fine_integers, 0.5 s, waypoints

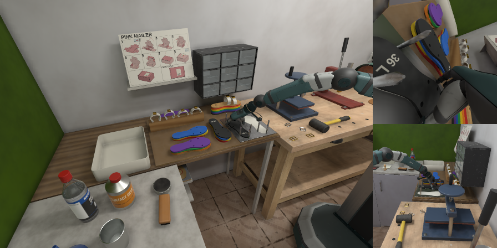R 578 -591 930, -14 -41 -90, 95 -31 0, 70, tips 15 -11 123, 16 103 124, 6 44 74. Base. Camera 1135 278 1581, -21 -82 -54, -96 29 -6
57810,-59084,92967,22977,16608,-5212,6981,1548,-1127,12303,1556,10341,12420,628,4367,7387,0,0,0

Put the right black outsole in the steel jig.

57737,-59172,96020,22976,16614,-5201,5766,1547,-127,12445,1558,9187,12521,630,4362,7363,-35,0,3
